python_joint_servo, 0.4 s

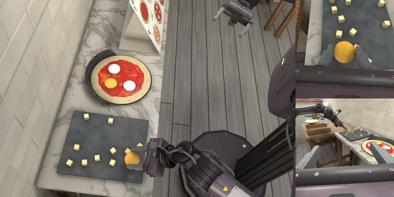R joints -50 55 47 132 -45 51 -138, 339 -194 214, 24 97 -7, 97 -23 10, 110. L joints -31 57 26 125 -44 -40 -93, 486 399 68, 73 11 -67, 15 -99 0, 47. Torso joints 734. Base. Camera 410 675 905, 12 -52 -85, -93 -37 9
right.servo_j([-0.881, 0.964, 0.812, 2.298, -0.786, 0.882, -2.405])
right.gripper.move(0.110)
left.servo_j([-0.536, 0.999, 0.455, 2.184, -0.762, -0.695, -1.622])
left.gripper.move(0.047)
torso.move(0.734)
base.move(0.000, 0.000, 0.000)

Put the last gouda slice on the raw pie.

right.servo_j([-0.882, 0.963, 0.813, 2.299, -0.786, 0.882, -2.406])
left.servo_j([-0.068, 1.060, -0.002, 2.176, -0.860, -0.805, -1.481])
left.gripper.move(0.043)
